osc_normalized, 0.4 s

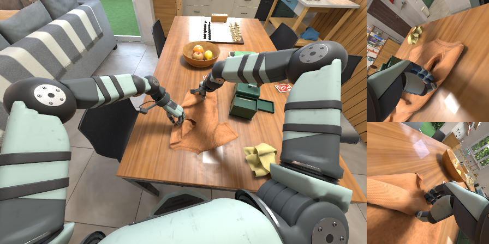R 605 -242 772, -1 0 -100, 99 -15 -1, 37, tips 13 14 104, 17 64 105, 3 64 105, -10 65 102. L 468 -67 778, -1 0 -100, 53 84 0, 6, tips 13 -30 104, 18 -49 105, 4 -49 105, -11 -50 102. Base. Head -14 55. Camera 125 -19 1276, 55 -14 -82, -24 -97 0

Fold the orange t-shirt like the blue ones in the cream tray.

[0.000, -0.003, -0.018, -0.001, -0.006, 0.000, 0.07, 0.000, 0.007, 0.000, 0.000, 0.000, 0.000, 0.000, -0.006, 0.000, 0.000, -0.009, 0.000, -0.004, -0.003, -0.011, 0.000, 0.000, 0.000, 0.84, 0.000, 0.000, 0.000, 0.000, 0.000, 0.000, 0.000, 0.000, 0.000, 0.000, 0.000, 0.000, 0.000, 0.000, 0.000, 0.000, 0.000]
